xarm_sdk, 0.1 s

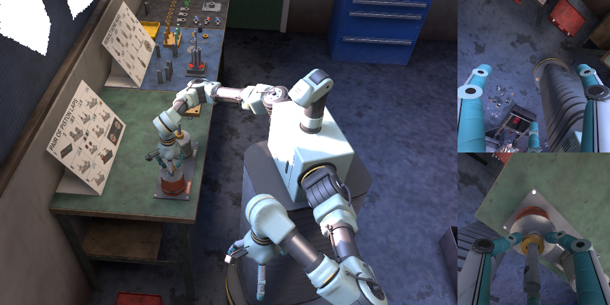R 457 -252 123, 0 1 -100, -12 -99 -1, 44, tips 0 -30 146, 26 15 147, -26 15 147. L 305 368 385, 0 0 -100, 72 -70 0, 142, tips 0 82 147, 71 -41 147, -71 -41 147. Base. Camera 533 850 1390, -19 -65 -73, -97 25 2
right.set_servo_cartesian([456.7, -251.5, 123.3, -179.2, -0.1, -7.0])
right.set_gripper_position(264)
right.move_thumb(0.0, -30.0, 146.4)
right.move_index(26.3, 14.9, 146.6)
right.move_middle(-26.2, 14.8, 146.9)
left.set_servo_cartesian([304.8, 368.3, 384.7, -180.0, 0.0, 45.7])
left.set_gripper_position(850)
left.move_thumb(0.0, 82.0, 146.6)
left.move_index(71.1, -41.0, 146.5)
left.move_middle(-71.1, -41.0, 146.5)
base.move(0.0, 0.0, 0.0)

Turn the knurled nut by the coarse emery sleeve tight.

right.set_servo_cartesian([456.7, -251.4, 123.3, -179.2, -0.1, -7.1])
right.set_gripper_position(225)
right.move_thumb(0.0, -26.0, 146.4)
right.move_index(22.3, 12.9, 146.6)
right.move_middle(-21.2, 11.8, 146.9)
left.set_servo_cartesian([304.8, 368.2, 384.8, -179.9, 0.0, 45.7])
base.move(0.0, -0.1, 0.0)
